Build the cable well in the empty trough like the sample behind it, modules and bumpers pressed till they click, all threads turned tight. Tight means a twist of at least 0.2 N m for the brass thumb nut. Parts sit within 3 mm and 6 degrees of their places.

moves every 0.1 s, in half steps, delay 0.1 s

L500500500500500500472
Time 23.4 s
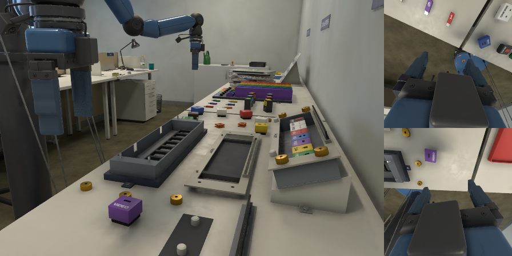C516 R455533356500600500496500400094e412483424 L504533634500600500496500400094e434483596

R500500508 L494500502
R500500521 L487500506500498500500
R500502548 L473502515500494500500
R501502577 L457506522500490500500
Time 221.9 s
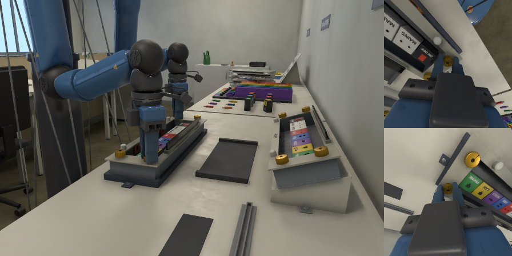C516 R476569411500600500454500589024e410530451 L488569517500600500467500595024e428529567

hold
R498500501500502500510 L500500500500502500510
L500500500500502500509
hold
R500498500
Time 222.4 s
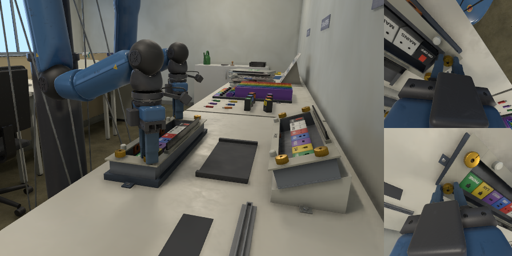C516 R476569411500600500455500589034e410530451 L488569517500600500469500595024e428529567

hold
hold
hold
L500498500
R500498500500474500500 L500496500500476500500
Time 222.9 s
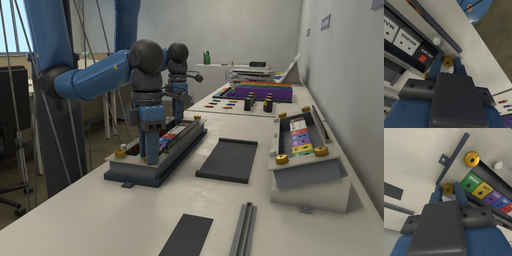C516 R476569411500600500455500589033e410530451 L488569517500600500469500595033e428529567

R500494500500428500500 L500492500500432500500
R500488500500398500500 L500490500500402500500
R500488500500388500500 L500490500500394500500
R497488500500386500506 L500490500500392500506
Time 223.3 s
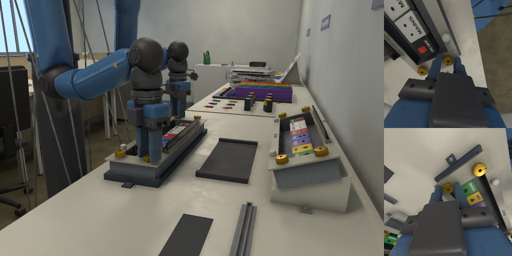C516 R476568411500600500420500559033e410530451 L488568517500600500431500573033e429529567

R494486502500388500500 L504488499500392500500
R490484503500388500500 L508486497500394500500
R486484505499388498500 L510484497500394500500
R484484505495388496500 L514484495499394498500
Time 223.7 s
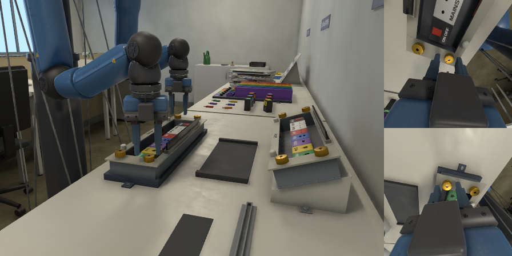C516 R475565411500600500403500477039e410530451 L489565517500600500400500499039e430529566

R482484503495388496500 L515484494495394496500
R478488507494388499500 L518486494495392496500
R467498509496388501500 L527492493496392501500
R461502511497386502500 L533498491496394501500
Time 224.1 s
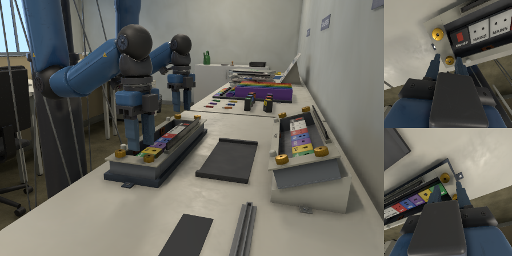C516 R471562412503600498455500411039e405530454 L492562515503600498433500425039e432530563

R461502511497386502500 L535500490497394502500
R465504510498388504500 L535502490497394502500
R474508509498388504500 L533504491498394501500
R482510506499388506500 L527506493500392503500
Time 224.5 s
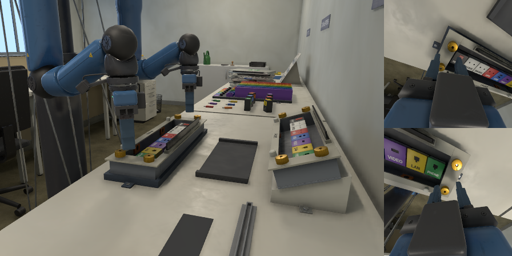C516 R463562415503600499539498408039e398530458 L500562513503600498509497400039e437530559

R484510505499388506500 L518508494499392506500
R486512505501388504500 L512510496501394504500
R490512503501388502500 L510510497502394503500
R494510502500386500500 L508510497501394502500
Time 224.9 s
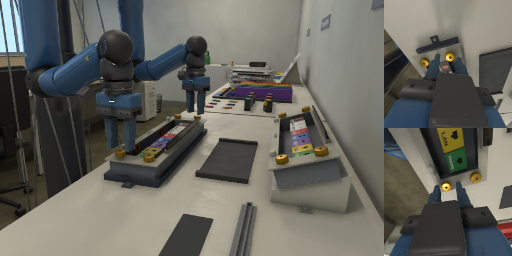C516 R459565416500600500595500470039e396530460 L505564512501600499580499439039e442530555

R498510501500386500500 L506510498500394500500
R500512500500400500494 L503510500500394500500
R500510500500424500500 L503508500500392500500
R498508501500452500480 L500508500500404500494
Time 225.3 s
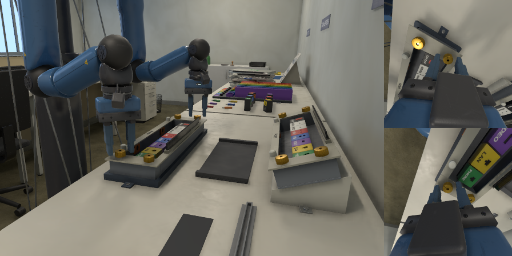C516 R458567416500600500586500550039e395530460 L506566511500600500599500517039e443530555

L500510500499428498500
R500500500500496497500 L500508500500454500481
L500504500500480500500
R500500500500500500500
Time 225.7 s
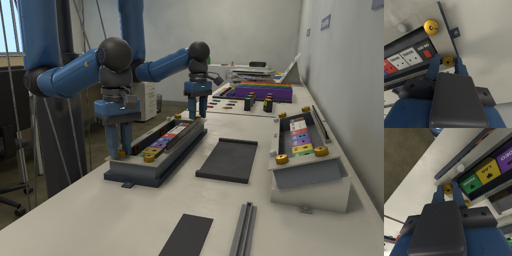C516 R458568416500600500574500568024e395530461 L506568511500600500576500565038e443530555

hold
hold
hold
R500500500500550500500 L500500500500548500500
R500500500500598500500 L500500500500598500500
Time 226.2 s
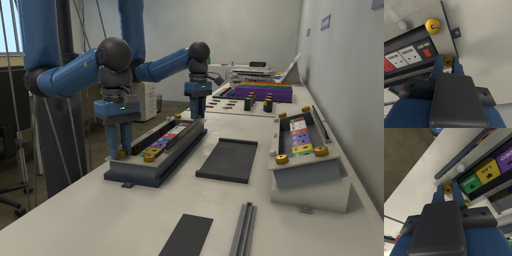C516 R458568416500600500577500564024e395530461 L506568511500600500576500565024e442530555

R500500500500610500500 L500500500500612500500
R500500500500612500500 L500500500500612500500
R500500500500614500500 L500500500500612500500
R500500500501614502500 L500500500500614500500
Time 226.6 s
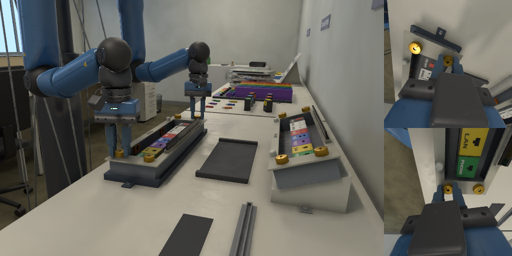C516 R458568416500600500599500484024e394530461 L506568511500600500599500485024e443530555

R500500500501612502500 L500500500500614500500
R500500500500612500500 L500500500500612500500
R500500500500614500500 L500500500500612500500
R500500500500614500500 L500500500498614501500
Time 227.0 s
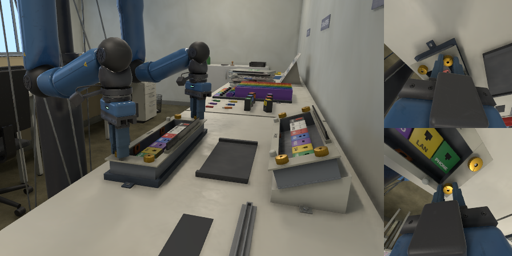C516 R458568416500600500551500414024e395530461 L506569511500600500552500415024e442530555

R500500500500612500500 L502500499498614501500
R500500500500612500500 L502500499500612500500
R500500500500614500500 L502500499499612498500
R500500500500614500500 L502500499499614498500
